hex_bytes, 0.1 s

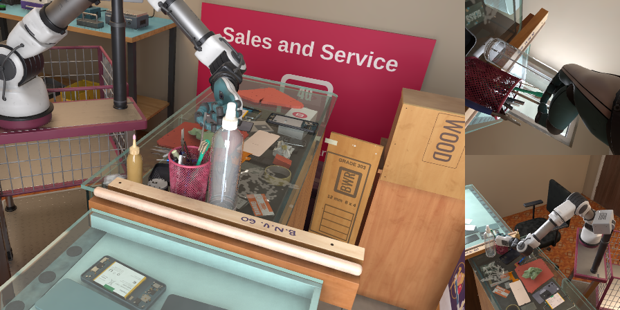R -27 372 803, -64 18 -74, 76 6 -65, 0, tips 18 38 106, 19 51 108, 7 44 64, -10 42 58. Camera 1441, 5 48 88, 100 -10 0

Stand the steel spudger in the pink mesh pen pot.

838806811800800800FFF800800800800800800800800800800800800
